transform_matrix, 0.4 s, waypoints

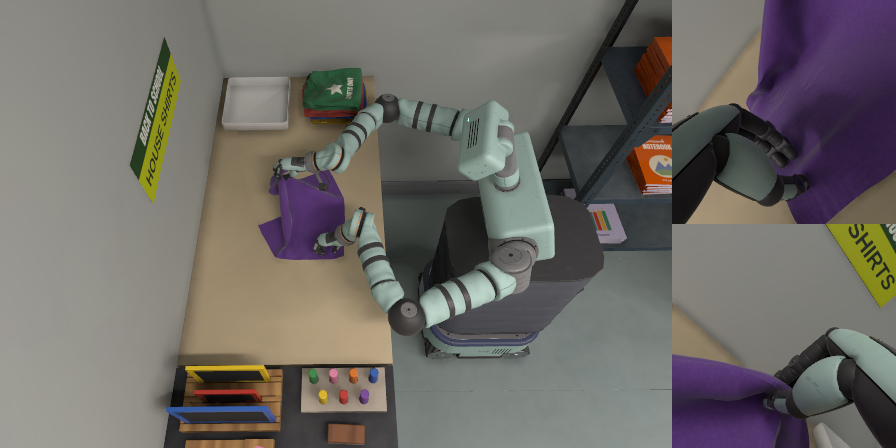R 765 -123 919, 52 -6 -85, 85 -9 53, 0, tips 12 30 105, 17 41 105, 4 42 106. L 615 77 812, 0 0 -100, -100 3 0, 17, tips 12 -24 104, 17 -53 105, 3 -55 105. Base. Camera 575 776 2129, 1 -52 -86, -100 0 -1
right matrix: 0.109 0.845 0.523 0.765 0.994 -0.094 -0.057 -0.123 0.001 0.526 -0.851 0.919; gripper: 0.000; thumb: 0.012 0.030 0.105; index: 0.017 0.041 0.105; middle: 0.004 0.042 0.106
left matrix: -0.031 -1.000 -0.005 0.615 -1.000 0.031 0.002 0.077 -0.002 0.005 -1.000 0.812; gripper: 0.017; thumb: 0.012 -0.024 0.104; index: 0.017 -0.053 0.105; middle: 0.003 -0.055 0.105
base: 0.000 0.000 0.000

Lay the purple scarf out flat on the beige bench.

right matrix: 0.086 0.818 0.568 0.772 0.996 -0.071 -0.048 -0.122 0.001 0.570 -0.821 0.899; thumb: 0.015 0.056 0.094; index: 0.016 0.027 0.098; middle: 0.004 0.034 0.102
left matrix: -0.030 -1.000 -0.005 0.618 -1.000 0.030 0.002 0.086 -0.002 0.005 -1.000 0.811; gripper: 0.018; thumb: 0.013 -0.024 0.104; index: 0.018 -0.054 0.105
